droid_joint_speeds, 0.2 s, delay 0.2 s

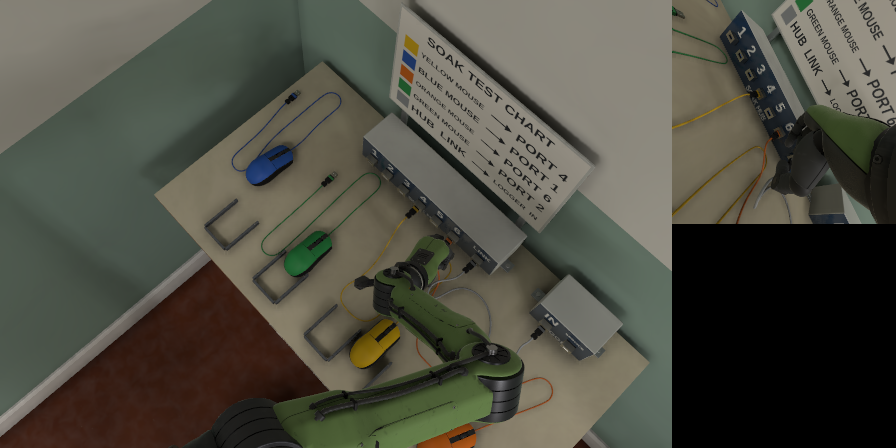R joints -43 64 96 -63 92, 220 -616 76, -23 -32 -92, 56 -82 15, 13, tips 17 27 106, 17 67 108, 7 43 74, -10 40 66. Torso joints 826. Base. Camera -1 -246 1376, 30 -18 -94, -54 -84 -1

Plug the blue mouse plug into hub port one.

[-0.02, 0.02, 0.01, 0.00, 0.03, 0.87, 0.000, 0.000, 0.000, 0.000, 0.000, 0.000, 0.000, 0.000, 0.000, 0.000, 0.000, 0.000, 0.000, 0.224, 0.004, 0.21]
